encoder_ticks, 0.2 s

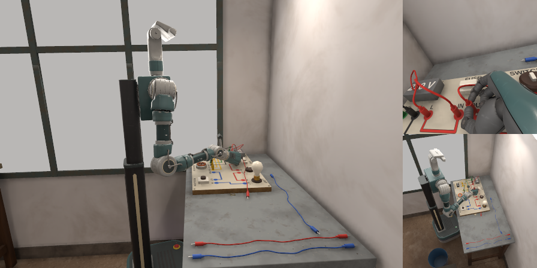R joints -8 11 -21 104 9 -31 65, 495 5 851, 33 74 -58, 92 -40 1, 1, tips 18 35 106, 19 58 108, 7 45 63, -10 43 55, -22 42 50. Torso joints 789. Base. Camera -75 -1246 1323, 27 94 -22, 96 -28 -2
1963,2178,1811,3236,2146,1698,2792,1,18,35,106,19,58,108,7,45,63,-10,43,55,-22,42,50,789,0,0,2048

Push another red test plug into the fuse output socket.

1977,2186,1792,3254,2094,1631,2817,0,19,45,101,20,50,103,7,45,62,-10,43,55,-22,42,50,788,0,0,2048
